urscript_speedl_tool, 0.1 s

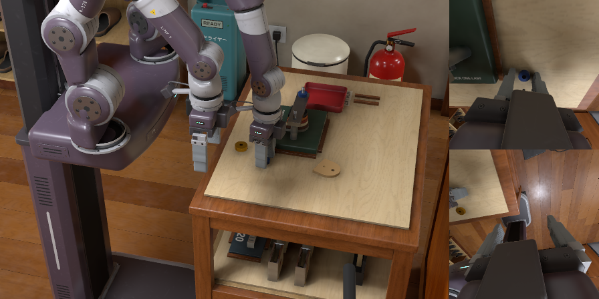R -45 968 1284, -1 100 0, -25 0 -97, 94. L 91 1139 1485, 0 100 0, -43 0 -90, 38. Base. Camera 1162, -1 60 80, 100 1 0

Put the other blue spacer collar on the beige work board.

speedl(in_tool([0.003, 0.000, 0.001, 0.00, 0.00, 0.00]), a=5) # right
rq_move(0) # right
speedl(in_tool([0.003, 0.001, -0.107, 0.00, 0.00, 0.00]), a=5) # left
rq_move(151) # left
set_base([0.000, 0.000, 0.00])
